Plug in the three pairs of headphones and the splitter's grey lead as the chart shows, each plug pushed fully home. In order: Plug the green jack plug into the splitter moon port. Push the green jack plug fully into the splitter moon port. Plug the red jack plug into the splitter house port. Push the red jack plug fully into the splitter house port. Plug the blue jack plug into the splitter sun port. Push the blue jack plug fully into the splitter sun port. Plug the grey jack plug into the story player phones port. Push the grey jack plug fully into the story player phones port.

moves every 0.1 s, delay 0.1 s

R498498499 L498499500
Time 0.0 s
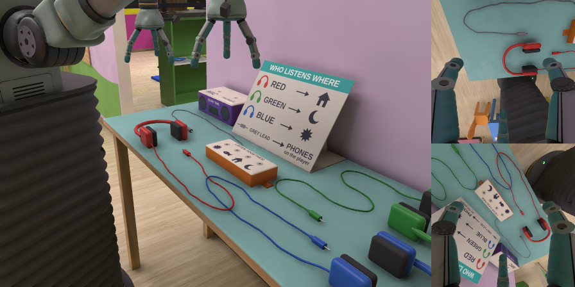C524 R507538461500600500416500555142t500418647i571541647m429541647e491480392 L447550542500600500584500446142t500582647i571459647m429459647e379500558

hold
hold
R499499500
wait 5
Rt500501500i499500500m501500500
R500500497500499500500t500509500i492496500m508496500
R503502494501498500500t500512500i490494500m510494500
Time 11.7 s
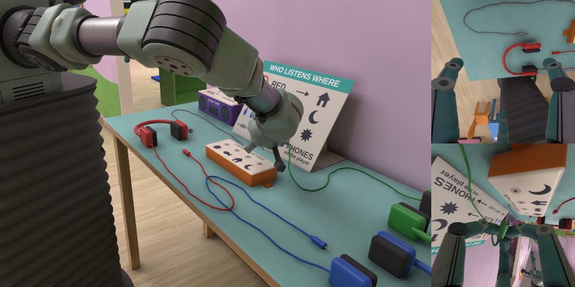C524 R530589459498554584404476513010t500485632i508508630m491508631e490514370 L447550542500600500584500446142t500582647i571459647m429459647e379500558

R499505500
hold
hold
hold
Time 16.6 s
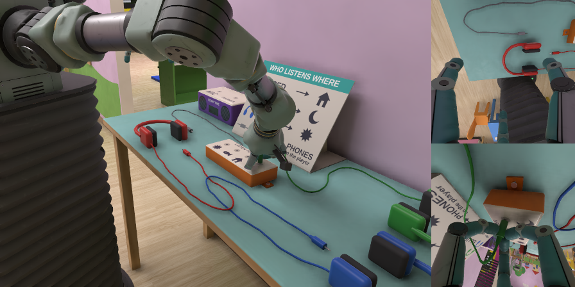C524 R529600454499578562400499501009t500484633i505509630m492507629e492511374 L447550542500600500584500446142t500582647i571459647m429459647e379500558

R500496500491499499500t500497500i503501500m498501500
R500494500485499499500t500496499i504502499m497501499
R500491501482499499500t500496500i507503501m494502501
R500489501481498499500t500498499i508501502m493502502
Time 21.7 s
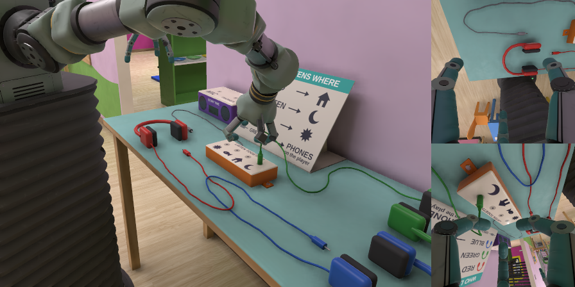C524 R518584454482582554416458535048t500469633i528516633m473516633e490501374 L447551542500600500584500446142t500582647i571459647m429459647e379500558

R476501515511524524500
R476501516511524524500
R476500516512525523500
R475500516512525522500
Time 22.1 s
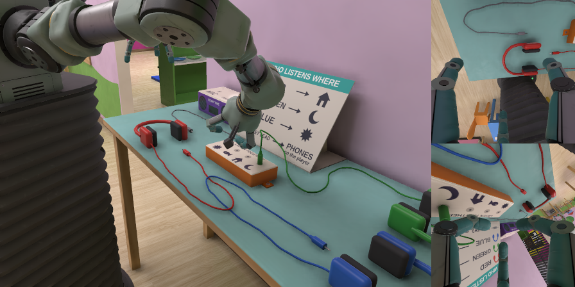C524 R510584460478567571448430549048t500469633i528516633m473516633e488504371 L447550542500600500584500446142t500582647i571459647m429459647e379500558

R475500516512525522500
R475500517511525522500
R476500517509523521500
R476500517508522520500
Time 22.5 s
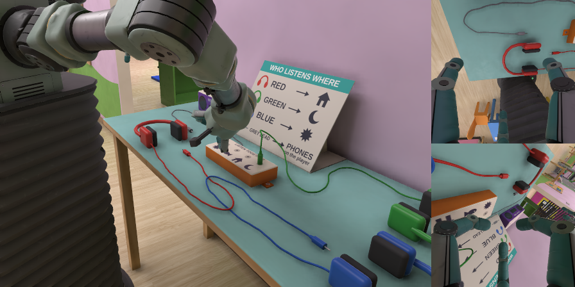C524 R501584467488550586488413548048t500469633i528516633m473516633e486509367 L447550542500600500584500446142t500582647i571459647m429459647e379500558

R476500517504520519500
R476499518499519520500
R477499518493518521500
R478499519487516522500
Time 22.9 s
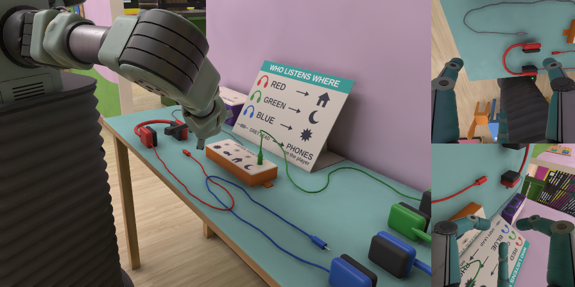C524 R493584474499545589523413544048t500469633i528516633m473516633e483519363 L447550542500600500584500446142t500582647i571459647m429459647e379500558

R481500517481515521500
R484501515476513519500
R486504513474513516500
R488507511472513514500
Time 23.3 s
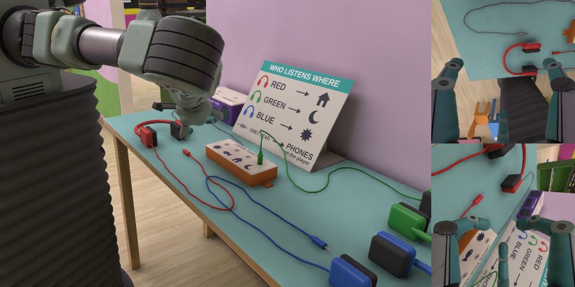C524 R486585480501566575554437556048t500469633i528516633m473516633e489521369 L447550542500600500584500446142t500582647i571459647m429459647e379500558

R490510510472514513500
R492512510471516511500
R493515509471518509500
R493517509470519507500e527512571
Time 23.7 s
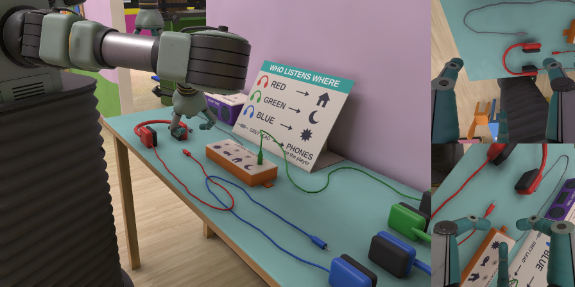C524 R483591483499589546573469561048t500469633i528516633m473516633e501526387 L447550542500600500584500446142t500582647i571459647m429459647e379500558

R494520509471520505500e522507571
R495521508473519503500
R495523506478517501500
R496525504484512500500
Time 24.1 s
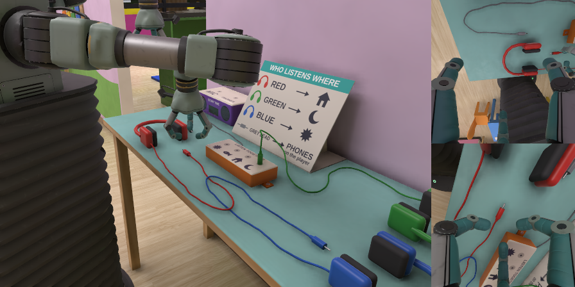C524 R481599486500599511588495547048t500469633i528516633m473516633e509530413 L447551542500600500584500446142t500582647i571459647m429459647e379500558

R497523502491507500500
R499518500
R499510500
hold
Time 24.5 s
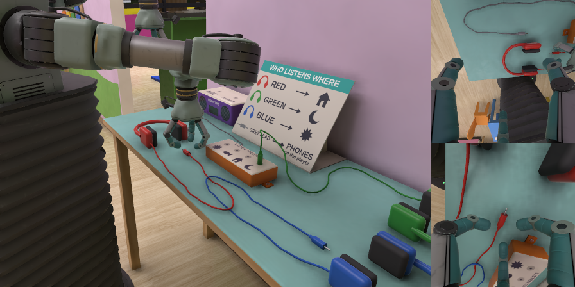C524 R480608486500600500592500539048t500469633i528516633m473516633e509533424 L447550542500600500584500446142t500582647i571459647m429459647e379500558

hold
R499499500
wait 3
R499502500t500504500i496497500m504497500
R499506500
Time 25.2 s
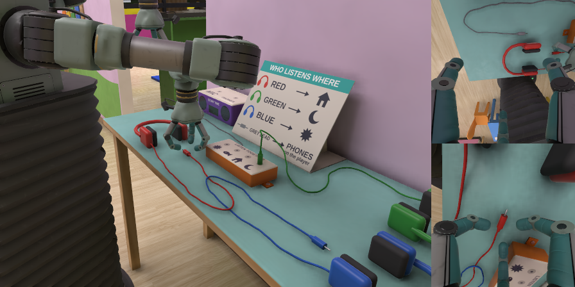C524 R480608486500600500592500539048t500469633i528516633m473516633e509534424 L447550542500600500584500446142t500582647i571459647m429459647e379500558

R499510500i495497500m504497500
R499511500500501500500t500506500i495498500m505497500
R499510500t500506500i495498500
R499507500i495497500m505498500
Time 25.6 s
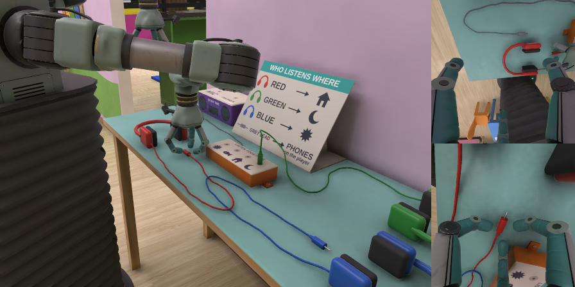C524 R480612487500600500592500539036t500474633i523513633m478513633e509536425 L447550542500600500584500446142t500582647i571459647m429459647e379500558

R499504500t500503500i495497500m505497500
R498502500t500503500i495497500m505497500
Rt500503500i495497500m505497500
Rt500504500i495497500m505497500
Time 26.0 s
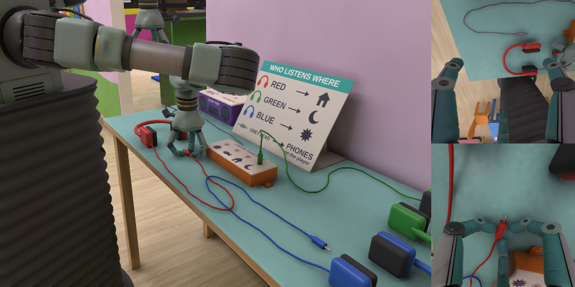C524 R480615487500600500592500538024t500479633i517510633m483510633e509537425 L447550542500600500584500446142t500582647i571459647m429459647e379500558

R499499499t500504500i495497500m505497500
Rt500504500i495497500m505497500
Rt500501498i498499498m502498498
Rt500504496i494496494m506496494
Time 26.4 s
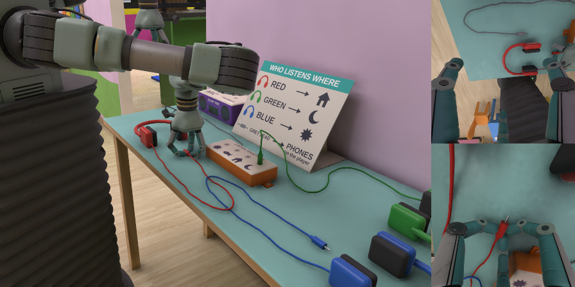C524 R480615487500600500592500538014t500482633i512507634m488507634e509537425 L447550542500600500584500446142t500582647i571459647m429459647e379500558

Rt500508494i490494491m511493491
Rt500509494i491493492m511493491
Rt500510495i493493495m510493493
Rm508492494
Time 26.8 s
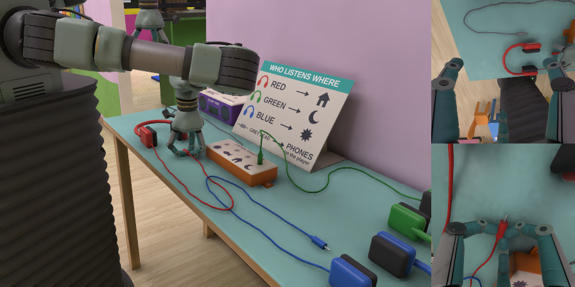C524 R480615486500600500592500538009t500483632i507506630m491507630e509537425 L447551542500600500584500446142t500582647i571459647m429459647e379500558

hold
R499497500
R499493500
R500487500499499500500
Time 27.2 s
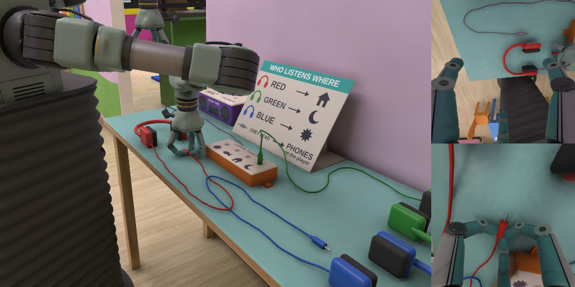C524 R480615486500600500592500538009t500483632i507506631m492507631e509537425 L447550542500600500584500446142t500582647i571459647m429459647e379500558

R501479499498498499500t500510494i495492495m507491493
R504471498496495496500
R509464497494491492500m505491494
R516461494491487487500
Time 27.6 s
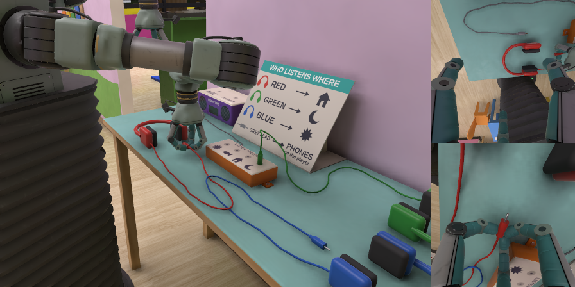C524 R481608486502600498591499541008t500483632i507506631m492506631e509533426 L447550542500600500584500446142t500582647i571459647m429459647e379500558

R523461491489485482500
R531465486487483478500
R538471482487483476500i496492495
R544478478486483476500
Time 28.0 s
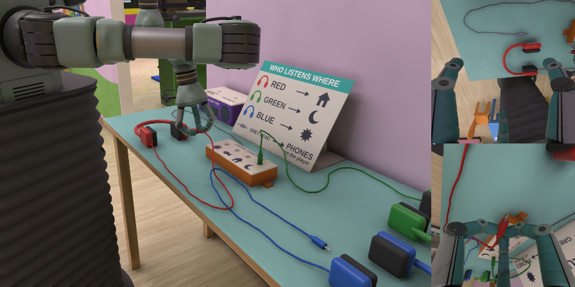C524 R490594483524596488580487558008t500483632i507506631m492506631e510524430 L447550542500600500584500446142t500582647i571459647m429459647e379500558

R547484474486483476500
R547488472486482476500
R546490471487483475500i497492496m504491495
R543492472488484475500
